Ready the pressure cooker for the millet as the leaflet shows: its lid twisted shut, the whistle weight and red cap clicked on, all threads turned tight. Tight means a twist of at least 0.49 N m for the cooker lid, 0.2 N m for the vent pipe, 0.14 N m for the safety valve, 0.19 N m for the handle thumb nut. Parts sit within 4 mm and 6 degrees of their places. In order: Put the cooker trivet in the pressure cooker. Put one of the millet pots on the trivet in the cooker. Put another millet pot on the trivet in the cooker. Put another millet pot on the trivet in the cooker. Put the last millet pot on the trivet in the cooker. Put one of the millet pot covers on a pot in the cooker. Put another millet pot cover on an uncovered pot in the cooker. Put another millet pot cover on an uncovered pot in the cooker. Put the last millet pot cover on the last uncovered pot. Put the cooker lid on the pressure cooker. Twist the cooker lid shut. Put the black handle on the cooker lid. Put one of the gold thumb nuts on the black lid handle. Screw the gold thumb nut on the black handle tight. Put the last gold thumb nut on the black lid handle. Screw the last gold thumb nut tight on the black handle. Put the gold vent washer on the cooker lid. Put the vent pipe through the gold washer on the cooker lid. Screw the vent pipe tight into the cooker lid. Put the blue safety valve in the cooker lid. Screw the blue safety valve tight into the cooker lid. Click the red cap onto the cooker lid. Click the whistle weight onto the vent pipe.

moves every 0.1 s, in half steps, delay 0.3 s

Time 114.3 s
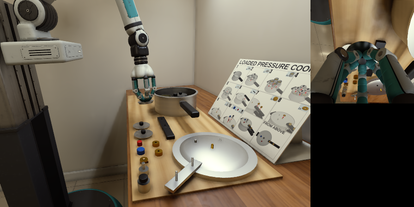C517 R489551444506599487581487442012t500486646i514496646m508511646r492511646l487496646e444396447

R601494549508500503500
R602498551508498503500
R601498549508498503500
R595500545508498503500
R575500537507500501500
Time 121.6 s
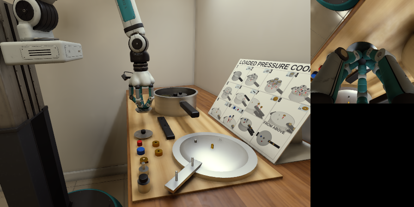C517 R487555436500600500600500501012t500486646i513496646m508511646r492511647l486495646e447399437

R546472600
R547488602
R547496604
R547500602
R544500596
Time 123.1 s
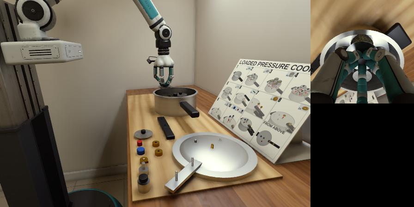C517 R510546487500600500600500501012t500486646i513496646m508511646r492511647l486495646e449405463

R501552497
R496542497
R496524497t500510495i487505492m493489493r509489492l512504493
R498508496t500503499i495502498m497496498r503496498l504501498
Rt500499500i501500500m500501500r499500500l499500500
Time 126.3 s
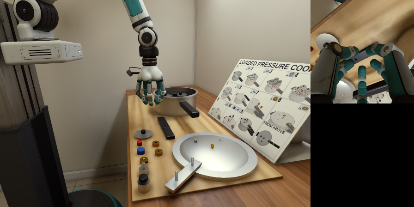C517 R492556425500600500597500525033t500475646i524492646m515520646r486520647l476493646e449401430

R480524439497494499500
R489512468
hold
hold
R498498501
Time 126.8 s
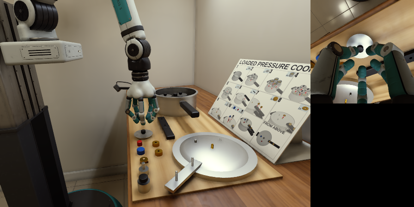C517 R486564404500600500595500532033t500475646i524492646m515520646r486520647l476493646e450407417

hold
hold
R497524499t500503500i497501500m498498500r502497500l503501500
R498548501t500501500i498501499m499499499r501498499l502500499
R498550501t500505498i492503497m495494497r505493497l508502497
R498536501t500501500i499501500m499499500r501498500l502500500
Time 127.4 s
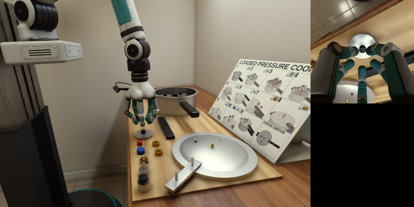C517 R486565404500600500595500532033t500476646i524492646m515520646r486520647l476493646e451408416

R497518499t500503501i498501501m499498501r502498501l503501501
R496506500i499500502m500499502r501499502
Rt500504501i497501501m498497501r502497501l503501501
Rt500505500i496501500m497496500r503496500l504502500
Rt500506500i495502500m497496500r504495500l505502500
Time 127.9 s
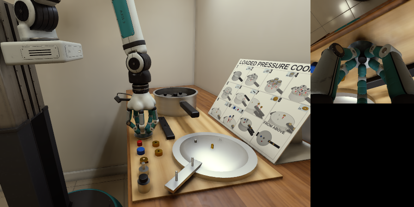C517 R485575404500600500595500532024t500480647i520494646m512517646r489516647l481494646e456415415

Rt500506500i495502500m497496500r504495500l505502500
Rt500502500i495501500m497496500r502497500l505501500
R498490501t500500499i499500499m499499499r500499499l505502500
R499468503t500505497i494502497m497496497r504494496l504501497
R507448514t500511495i488504493m493490493r509489492l511503493
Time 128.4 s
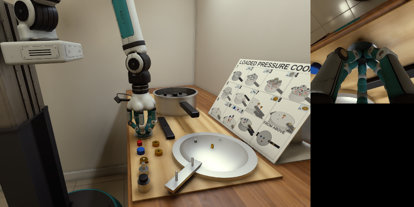C517 R485575404500600500595500532015t500485648i516495648m510513648r491512648l486496647e456415415

R515440537t500515492i482506489m489485489r512484488l517505488
R527442560t500515492i480506488m488484488r513482487l518506488
R534446577
R540448583
R541448585l517505489
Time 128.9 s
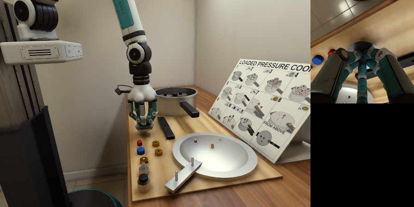C517 R488564410500600500595500532012t500486647i515496647m509512647r492511647l488496646e451406422

R541450585
R540452587
R541460589
R544472592
R545484594
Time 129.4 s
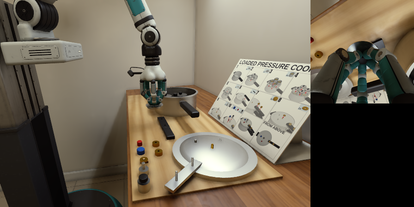C517 R499551432500600499595500532012t500486647i514496647m509512646r492511647l488496646e447400437

R544492592
R539498581
R529500561
R517500541
R509498518502498499500
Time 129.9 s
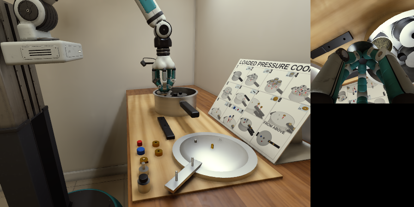C517 R511546457500600499595500532012t500486647i514496647m509512646r492511647l488496646e450403450

hold
hold
hold
hold
R498520496
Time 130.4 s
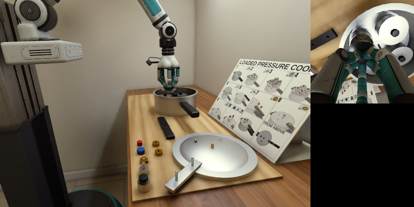C517 R515546465500600500594500533012t500486647i514496647m509512646r492511647l488496646e451404452

R498542496
R499554498
R499552498
R497540499
R496524497t500511494i486505492m492488492r510487491l513505492
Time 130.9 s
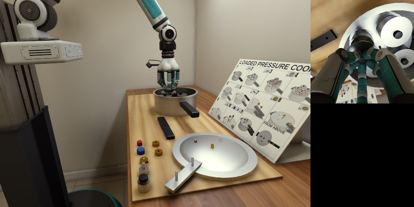C517 R515552464500600500594500533012t500486647i514496647m509512646r492511647l488496646e455409453

R499510498t500504498i495502497m497496497r504495497l505502497
Rt500499500i501500500m500501500r499500500l499500500
Rr499500500
Rt500499500m500501500r499500500
Rt500499500i500500499r500501500l499500500
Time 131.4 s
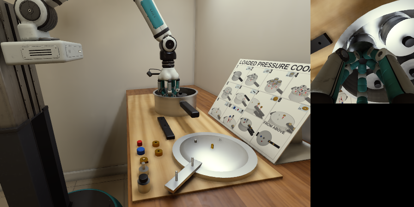C517 R515560464500600500594500533014t500486647i515495647m509513647r492512648l487496646e458413453

Rt500497499i503499499m502502499r498503499l497499499
Rt500495499i504498499m503504499r496506499l495498499
Ri504498500m503503500l496498500
Rt500498500i501499501m501501501r498503500
hold
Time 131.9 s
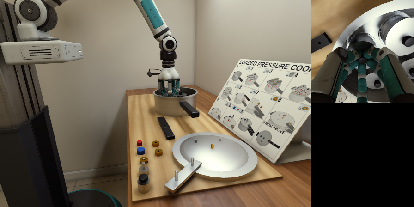C517 R515560464500600500594500533018t500483647i517495646m510514646r490513647l485495646e458413453

Rt500501500m499499500r501499500
Ri499501500
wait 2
R498472496i499500499
R498444496
R499426494500504500500
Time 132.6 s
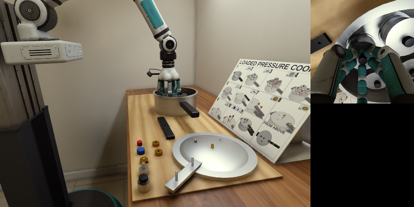C517 R515560464500600500594500533023t500480646i519494647m512516647r488516647l482494646e458413453

R498428486500510500500t500498500i503499500m501501500r499502500l498499500
R505450455502532499500t500494500i506498500m503504500r497504500l495498500
R510476420504556498500t500491500i509497501m505507500r495507500l492497500
R514494391505576497500t500489500i511497500m507509500r493509500l489497500
R515502378505586497500t500489500i511496500m507510500r493510500l488497500
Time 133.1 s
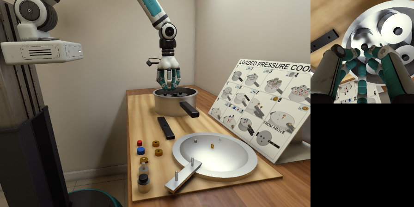C517 R515544458501600500599499517029t500477646i521493646m513518646r487518646l479493646e450403450

R515506373506590499500t500489500i512496500m507510500r493510500l488496500
R516506375504590500500t500489500i512496500m507510500r493510500l488496500
R516504375504590500500t500489500i512496500m507510500r493510500l488496500
R516504375506590499500t500488500i512496500m507510500r493510500l488496500
R516504375507590501500t500488500i512496500m507510500r493510500l489496500
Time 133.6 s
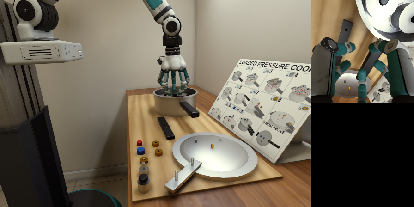C517 R520545429503600504585499447059t500462646i535488646m522530646r478530646l464488646e452405433

R516504377507588501500t500488500i512496500m507510500r493510500l489496500
R516506377507588501500t500489500i511496500m508510500r492510500l489496500
R514508376508588503500t500489500i511496500m508510500r492510500l488496500
R515516378510590502500t500489500i511496500m508510500r493510500l488496500
R515526379510588502500t500489500i512497500m507510500r493510500l488497500
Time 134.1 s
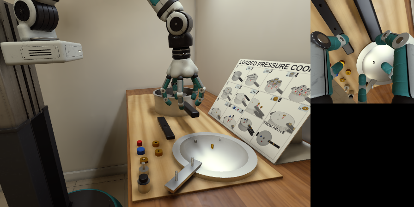C517 R524547396507600507519506402094t500444647i552483646m532544647r468544647l448483646e453411416

R513542387509582505500t500488500i512497500m507510500r493510500l488497500
R512552401509572505500t500488500i512497500m507510500r493510500l489497500
R509546427505554502500t500488500i511496500m507510500r493510500l489496500
R505530451503536501500t500489500i511496500m507509500r493509500l489496500
R501512475500520500500t500489500i511496500m507509500r493509500l489496500
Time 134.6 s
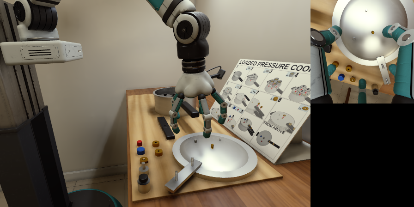C517 R529556365509599511445514418130t500426647i569478647m543559647r457559647l431478647e456428398

R498504492500508500500t500491500i509497500m506508500r494508500l490497500
R498498501l494498500
Ri502499500m501502500
hold
hold
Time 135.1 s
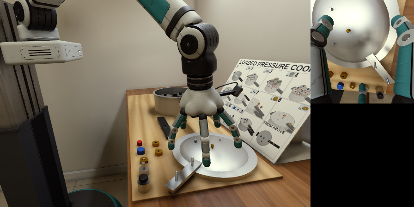C517 R530561358510599511430515430158t500410647i585472647m553573647r447573647l415472647e456435394

hold
hold
hold
R498498505
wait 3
Ri502500499l499500499
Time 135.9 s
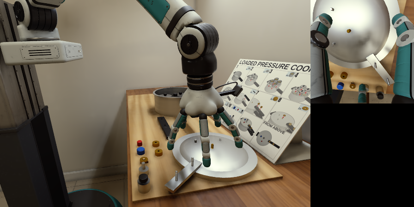C517 R530561359510599511431515429158t500410647i585472647m553573647r447573647l414472647e456434395

Ri509497496l492497496
R498496501i516495491l484495491
Ri523493486l478493486
Ri516495489l485495490
Ri512496491l489496492
Ri506498494l493498495
Rl494498495
